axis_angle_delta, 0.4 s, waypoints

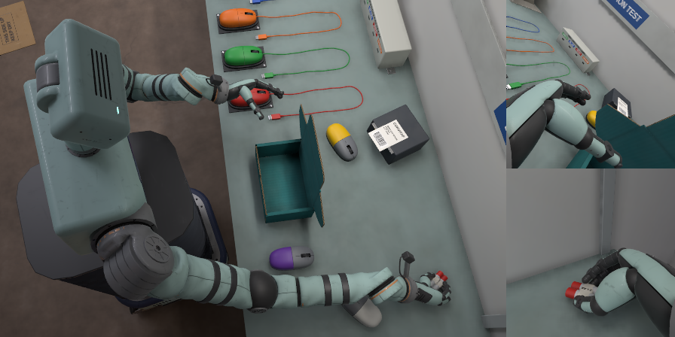R 707 -467 19, 70 25 -67, 42 -90 9, 22, tips 13 21 104, 18 54 105, 3 57 105. L 447 68 185, 55 -81 -19, -75 -58 30, 81, tips 13 10 103, 18 -89 104, 3 -89 105. Base. Camera 224 -419 1182, 12 32 -94, 94 -34 0

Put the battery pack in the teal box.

right position: 0.0 0.0 6.0; rotation: 0.62 -0.30 0.73 0.7; gripper: 0.7; thumb: 0.1 1.5 -0.4; index: 0.0 -0.9 -0.3; middle: 0.0 -0.7 -0.3
left position: -0.1 0.0 0.1; rotation: -0.48 -0.87 0.09 0.3
base: 0.0 0.0 0.0
